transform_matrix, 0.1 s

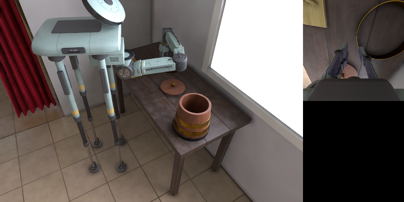R 528 328 113, -9 -6 -99, 84 52 -11, 30. Base. Camera 293 -1200 1103, 7 72 -69, 100 -8 1
matrix: -0.529 0.844 -0.089 0.528 0.849 0.525 -0.064 0.328 -0.007 -0.109 -0.994 0.113; gripper: 0.030
base: 0.000 0.000 0.000

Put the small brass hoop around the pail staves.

matrix: -0.615 0.785 -0.083 0.528 0.789 0.611 -0.064 0.345 0.000 -0.105 -0.995 0.091
